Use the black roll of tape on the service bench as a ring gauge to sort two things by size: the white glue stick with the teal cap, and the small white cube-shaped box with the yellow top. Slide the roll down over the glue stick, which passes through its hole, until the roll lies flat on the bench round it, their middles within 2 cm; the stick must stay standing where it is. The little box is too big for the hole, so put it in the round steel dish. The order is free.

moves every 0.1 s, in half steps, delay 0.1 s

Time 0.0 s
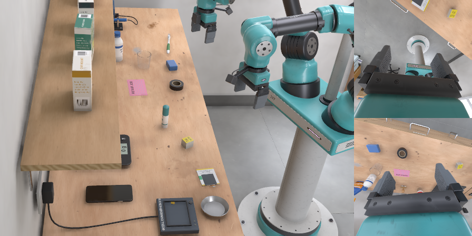C536 R542730707501600500548499412094 L572718582500600500452500588094

hold
R496510502500502496500
R490526507504506489497
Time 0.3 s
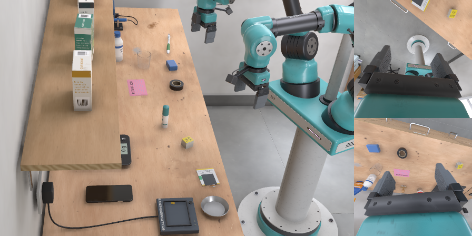C536 R542730707501600500548499412094 L572718582500600500452500588094

R484542512505512482500
R480556514506516475497
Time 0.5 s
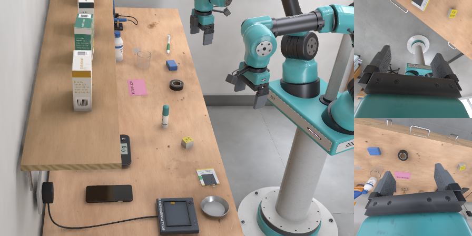C536 R541734708507600502545498411091 L572718582500600500452500587094

R476564516508518470500
R474566515508518470500
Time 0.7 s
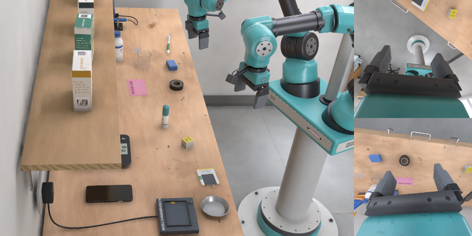C536 R539740710517599503539496408088 L572718582500600500452500587094

R475566516509518472500
R476566516509518472497
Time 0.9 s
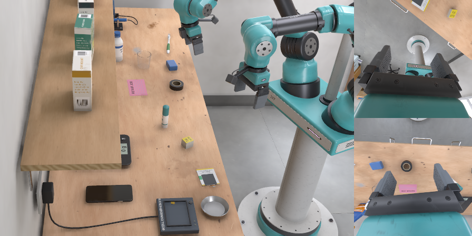C536 R536747711528596504532495405088 L572718582500600500452500587094

R476566516506518471500
R478564515506518471500
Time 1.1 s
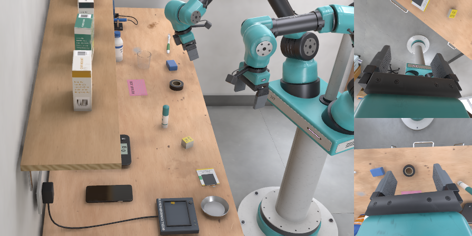C536 R533755713540592505524494403085 L572718582500600500452500587094

R479566512508518470500
R479566512508518470500
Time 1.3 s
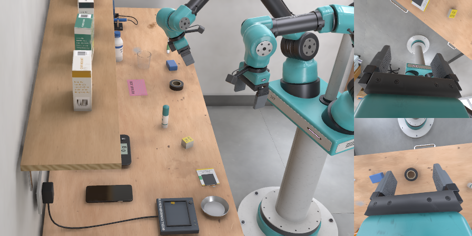C536 R530763715553585504515495401085 L572718582500600500452500587094

R479566512509518472500
R483564510507516472497
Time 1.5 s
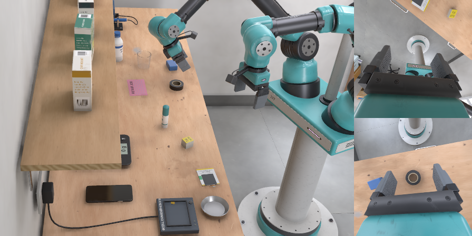C536 R528769716560580503510496401085 L572718582500600500452500587094

R486558509506514475500
R490546507504512480500
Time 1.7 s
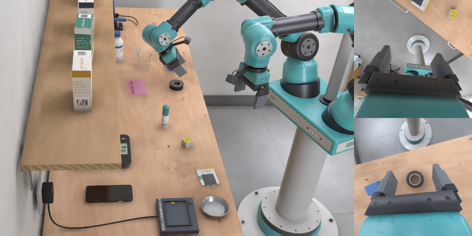C536 R526776717568573501503498400082 L572718582500600500452500587094

R493528503503508488500
R496514502501504493500
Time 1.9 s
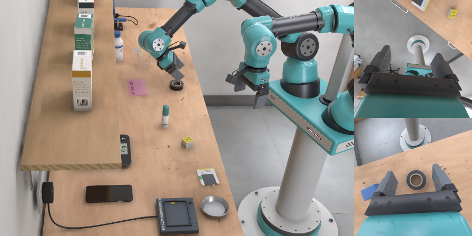C536 R525780717573569499499499400082 L572718582500600500452500587094

R498506501501502497500
hold
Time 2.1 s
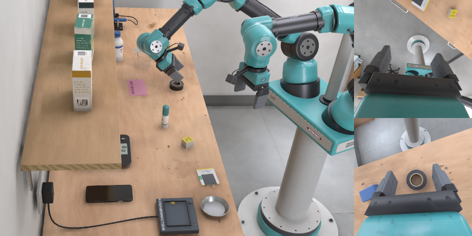C536 R525781718574567498498500400082 L572718582500600500452500587094

R500500500
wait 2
R499516498
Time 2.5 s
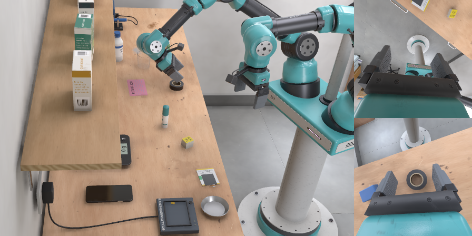C536 R525781718574567498498500400082 L572718582500600500452500587094

R499540498
R499550498
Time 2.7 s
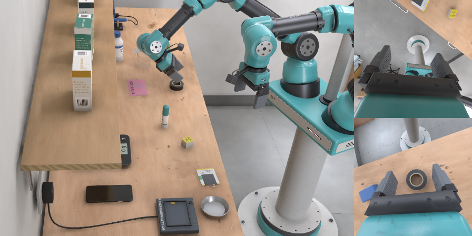C536 R525784717574567498498500400082 L572718582500600500452500587094

R499548498500500500466
R500534500
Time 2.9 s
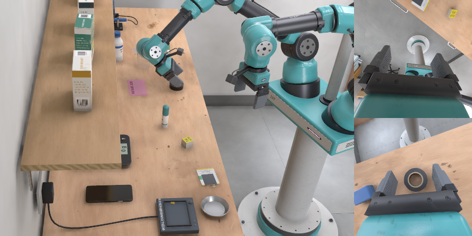C536 R525788717574567498498500400082 L572718582500600500452500587094

R500516500
R498504501
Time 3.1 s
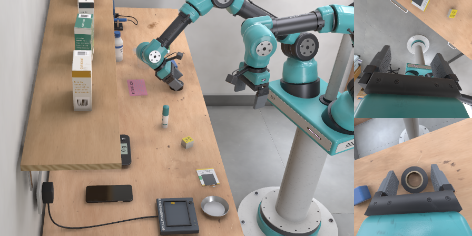C536 R525792717574567498498500400071 L572718582500600500452500587094

hold
hold
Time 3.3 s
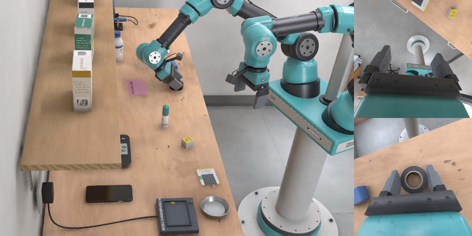C536 R525793717574567498498500400059 L572718582500600500452500587094

R501498497500500500490
R499480487500502500490
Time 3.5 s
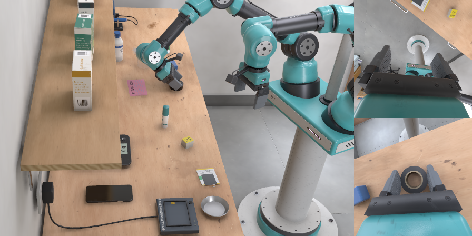C536 R524793717574567498498500400059 L572718582500600500452500587094

R495456471500506500500
R491434453500510500500
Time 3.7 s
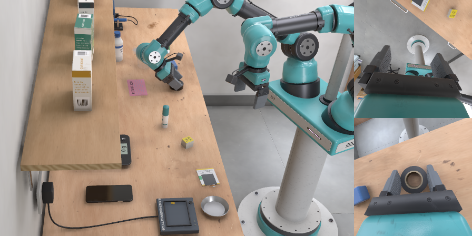C536 R524791716574567498497500400059 L572718582500600500452500587094

R491420438500514500500
R490422427500518500500
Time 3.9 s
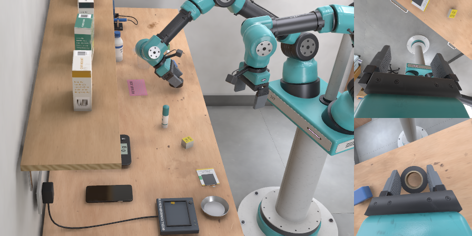C536 R523784711574567495494500400059 L572718582500600500452500587094

R488432417499522498500
R486446409499524498500
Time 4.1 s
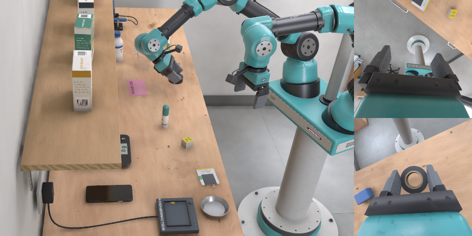C536 R522775703573567491487500401059 L572718582500600500452500587094

R484456401498526501500
R482472396498530501500
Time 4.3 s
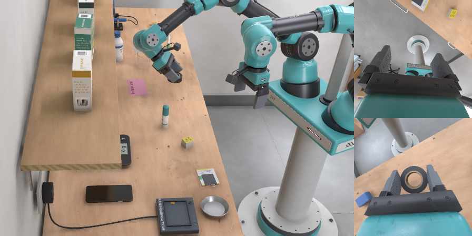C536 R521769693573567484478501402059 L572718582500600500452500587094

R481486394500532500500
R482496391500532500500
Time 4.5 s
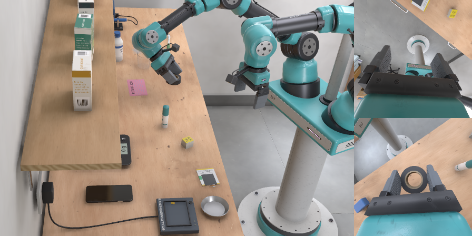C536 R519765682570567476468500405059 L572718582500600500452500587094

R481502390498532501500
R481504390498532501500
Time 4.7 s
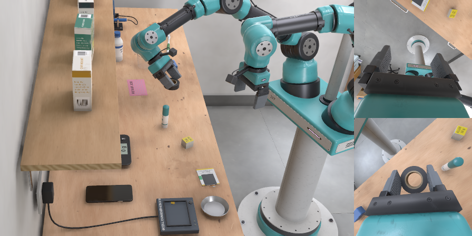C536 R517764670567567469457501410059 L572718582500600500452500587094

R481504394498532501500
R484504415498526501500
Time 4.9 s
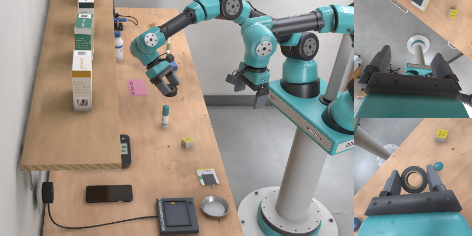C536 R515765658563567461447501415059 L572718582500600500452500587094

R487504440498518501500
R492502464500512500500
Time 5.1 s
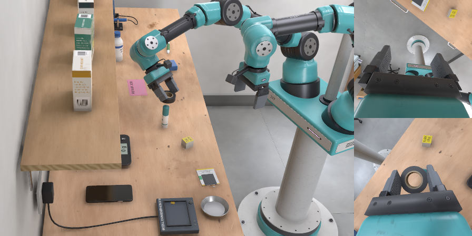C536 R513765648559567455439500421059 L572718582500600500452500587094

R496502482500506500500
hold
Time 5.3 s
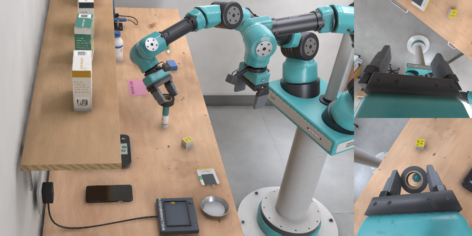C536 R512765644557567452435500424059 L572718582500600500452500587094

R499502498500502500500
hold
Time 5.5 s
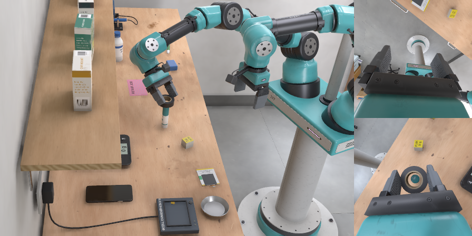C536 R512765643556567451434500424059 L572718582500600500452500587094

hold
R502512499
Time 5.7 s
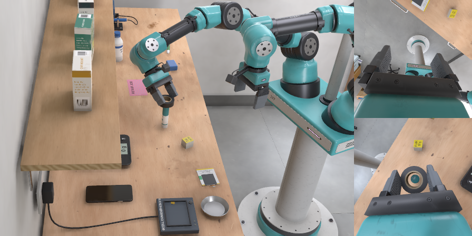C536 R512765643556567451434500425059 L572718582500600500452500587094

R504522498
R504528498
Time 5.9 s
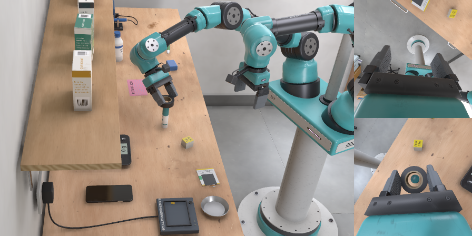C536 R512766643556567451434500425059 L572718582500600500452500587094

R502532499
R500542500
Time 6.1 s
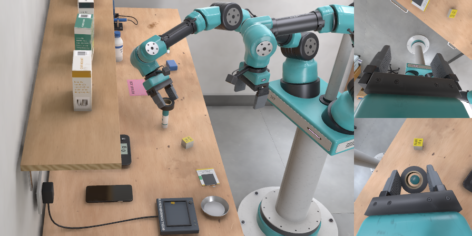C536 R513769642556567451434500425059 L572718582500600500452500587094

R500550500
R500556500
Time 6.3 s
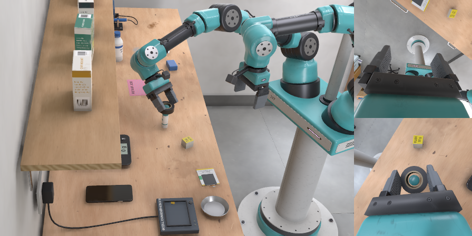C536 R513773642556567451434500425059 L572718582500600500452500587094

R500558500
R501556502
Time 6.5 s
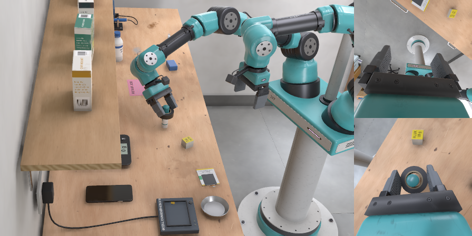C536 R513780642556567451434500425059 L572718582500600500452500587094

R501554502
R500544500
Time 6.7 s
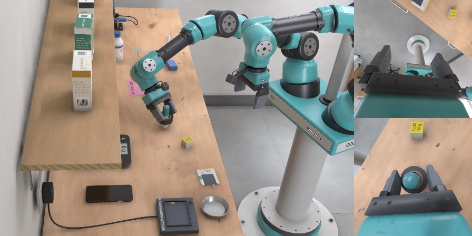C536 R513786642556567451434500425059 L572718582500600500452500587094

R498530501
R500516500
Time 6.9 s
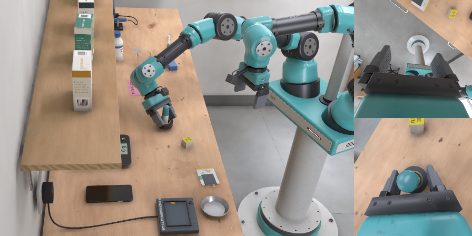C536 R513791642556567451434500425059 L572718582500600500452500587094

R500506500
hold
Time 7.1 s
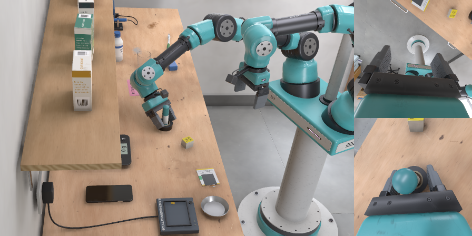C536 R513793642556567451434500425059 L572718582500600500452500587094

hold
R500506500500498500519
hold
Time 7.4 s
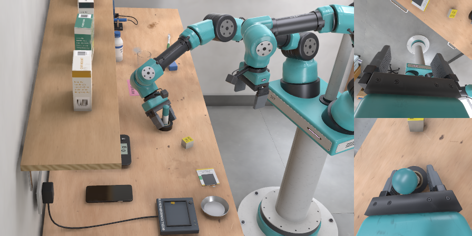C536 R513793642556567451434500425060 L572718582500600500452500587094

hold
hold
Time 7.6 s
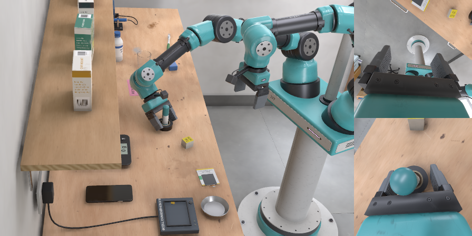C536 R513793642556567451434500425077 L572718582500600500452500587094

hold
R500498500
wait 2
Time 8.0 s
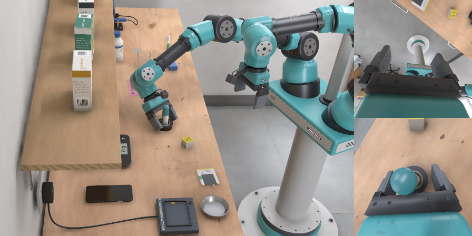C536 R513793642556567451434500425078 L572718582500600500452500587094

hold
R489486510 L485520511500500500495
R478470519 L470540525500498500487
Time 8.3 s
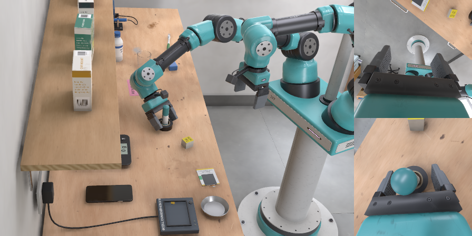C536 R513793642556567451434500425078 L572718582500600500452500587094

R465454530 L456560538
R460444537500502500504 L450570544500496500490
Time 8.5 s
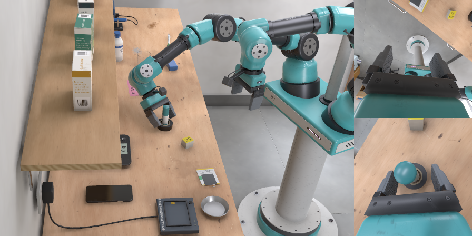C536 R510790645556567451434500425078 L569723585500600500451500587083

R455438545 L442582550500496500500
R458438546500500500508 L443578549500496500492
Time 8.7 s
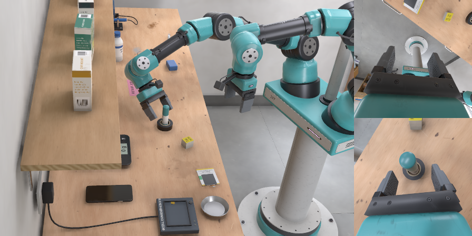C536 R506784648556567451434500425082 L563731589501600500450500587073

R463440548 L443578549
R468442548500500500504 L443580549501496502493
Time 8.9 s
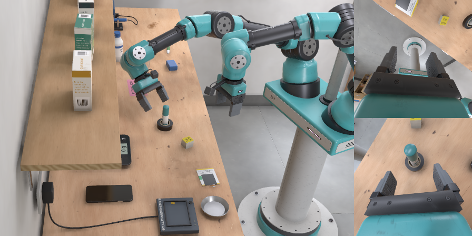C536 R501777654556567451434500425090 L557739595501600500449500586065

R476454538 L444580546
R483470526 L444582546500496500496
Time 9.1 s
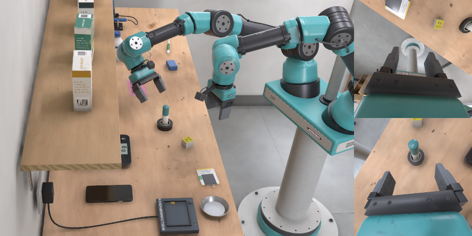C536 R497770659556567451434500425094 L551748600500600500447500585058

R493486512 L448582544
L452584543499496503500
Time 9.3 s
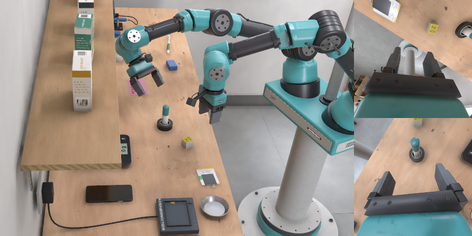C536 R495767662556567451434500425094 L545758605501600500446500584054

L453590540
L456588538500498500500
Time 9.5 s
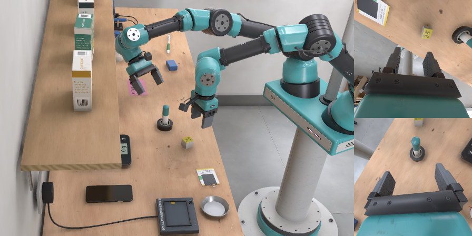C536 R495766663556567451434500425094 L538769611500600500445500583054

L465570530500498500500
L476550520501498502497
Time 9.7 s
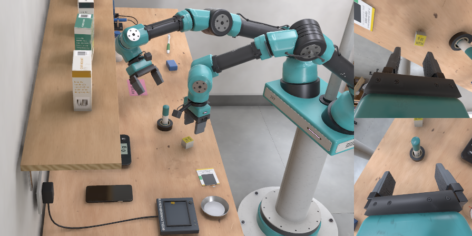C536 R495766663556567451434500425094 L534777614500600500444500583054

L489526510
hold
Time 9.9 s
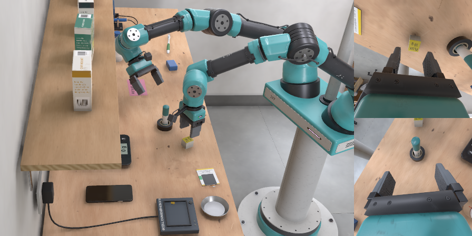C536 R495766663556567451434500425094 L531783617500600500444500583053

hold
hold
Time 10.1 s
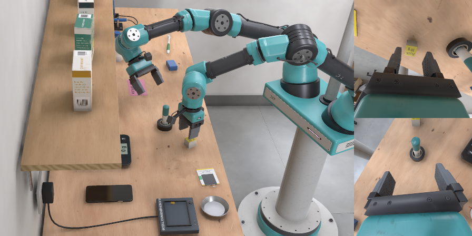C536 R495766663556567451434500425094 L531784617500600500444500583051

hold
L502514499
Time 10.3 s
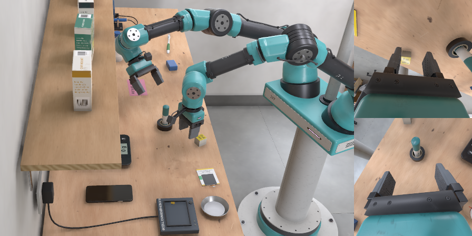C536 R495766663556567451434500425094 L531784617500600500444500583051

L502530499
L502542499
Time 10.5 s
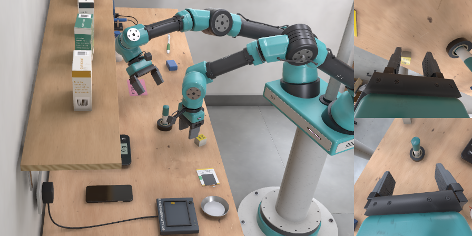C536 R495766663556567451434500425094 L531786617500600500444500583051

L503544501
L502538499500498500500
